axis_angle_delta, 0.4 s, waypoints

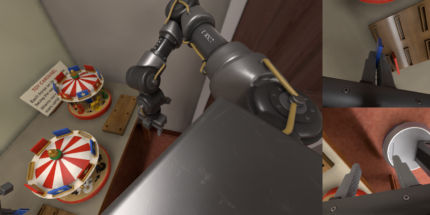R 350 -249 182, 0 0 -100, -98 -21 0, 57. L 470 312 129, 0 -1 -100, -100 9 0, 5. Base. Camera 102 -51 759, 43 -43 -80, -71 -71 0

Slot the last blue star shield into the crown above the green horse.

right position: 0.0 -0.1 0.0
left position: 1.8 -2.6 6.1; rotation: -0.03 0.02 -1.00 45.9; gripper: 0.0
base: 0.0 0.0 0.0
